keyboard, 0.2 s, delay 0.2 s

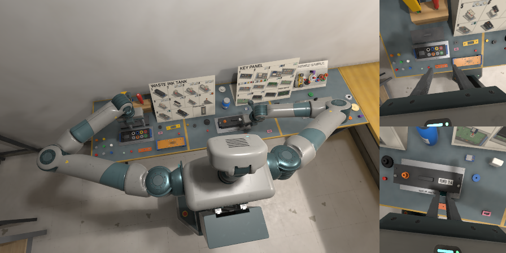R 360 1200 503, -9 99 11, 98 7 17, 19. L -304 1004 418, 0 100 1, 98 0 18, 62. Base. Camera 1265, -1 92 38, 100 1 0

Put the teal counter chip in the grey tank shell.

R> f3 w1 l1 x19 B 0 0 -0.1
